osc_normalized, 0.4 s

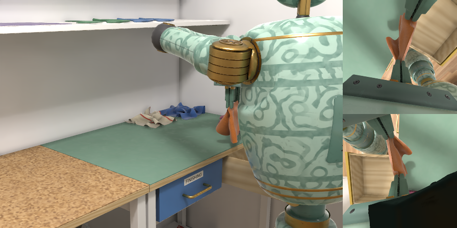R 504 -90 976, -16 19 -97, 77 64 0, 2. L 431 -7 976, -1 0 -100, -77 -64 1, 2. Base. Camera -816 828 1312, 88 -42 -24, -43 -90 0

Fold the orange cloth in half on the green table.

[0.000, 0.000, 0.000, 0.000, 0.000, 0.000, 0.92, 0.000, 0.002, 0.003, 0.000, 0.000, 0.000, 1.00, 0.000, 0.014, -0.322]
